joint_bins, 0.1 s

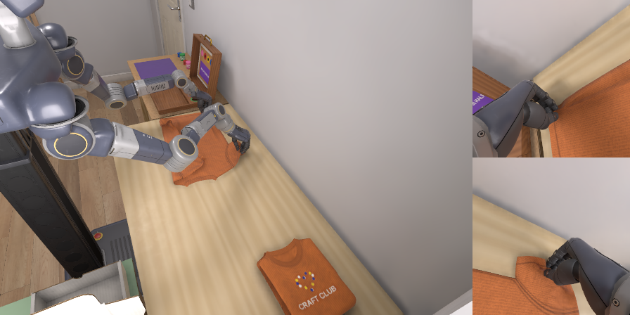R joints -5 59 -66 42 17 -65 71, 657 -11 17, 0 0 -100, 96 -29 0, 0, tips 15 37 125, 21 52 126, 4 50 127, -12 47 122, -27 49 109. L joints 44 41 -51 66 28 -57 4, 618 324 16, 0 0 -100, -100 -4 0, 0, tips 14 -37 125, 21 -52 126, 4 -51 125, -13 -47 122, -27 -49 109. Torso joints 560. Base. Camera 198 -840 828, 35 65 -68, 90 -44 4

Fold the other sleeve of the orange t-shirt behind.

131 128 128 135 127 123 128 0 128 128 128 128 128 128 128 128 128 128 128 128 128 128 128 130 127 128 131 128 127 127 0 128 128 128 128 128 128 128 128 128 128 128 128 128 128 128 128 128 128 128
